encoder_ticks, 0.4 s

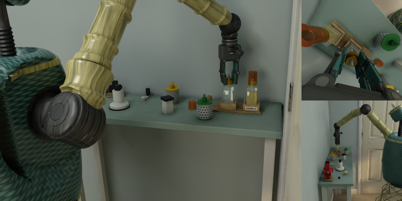R joints 140 -7 -18 87 21 -57 118, 828 -313 136, 1 0 -100, -65 76 0, 33. Torso joints 532. Camera -430 -871 544, 74 58 -34, 60 -80 -7
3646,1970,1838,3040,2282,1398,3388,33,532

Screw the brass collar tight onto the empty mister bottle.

3635,1943,1806,3040,2324,1384,3501,23,532
